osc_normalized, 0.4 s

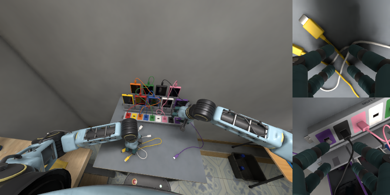R 460 -142 112, 40 18 -90, 28 91 31, 33, tips 19 -24 131, 19 25 131, -19 24 132, -19 -25 131. L 291 98 20, 0 0 -100, 98 -20 0, 20, tips 19 18 131, 19 -18 131, -19 -18 131, -19 18 131. Base. Camera 131 9 622, 66 8 -75, 13 -99 0

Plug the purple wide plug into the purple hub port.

[0.048, -0.025, 0.005, 0.653, 0.158, -0.505, 0.41, 0.000, 0.000, 0.000, 0.000, 0.000, 0.000, 0.000, 0.000, 0.000, 0.000, 0.000, 0.000, 0.000, 0.000, 0.000, 0.000, 0.000, 0.000, 0.65, 0.000, 0.000, 0.000, 0.000, 0.000, 0.000, 0.000, 0.000, 0.000, 0.000, 0.000, 0.000, 0.000, 0.000, 0.000]
